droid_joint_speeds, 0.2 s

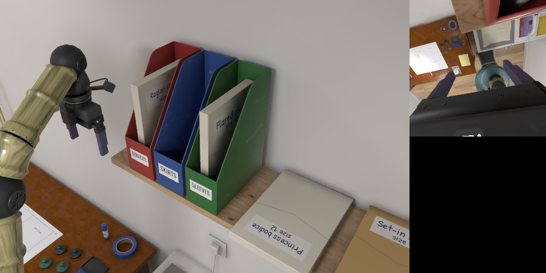R joints -7 11 10 55 -2 114 16, 429 95 1632, 0 0 -100, 0 -100 0, 110. Torso joints 911. Camera 12 -607 2195, 64 49 -59, 60 -80 -1

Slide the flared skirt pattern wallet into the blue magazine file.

[-0.01, 0.00, 0.00, 0.00, 0.00, -0.01, 0.01, 0.00, 0.096]
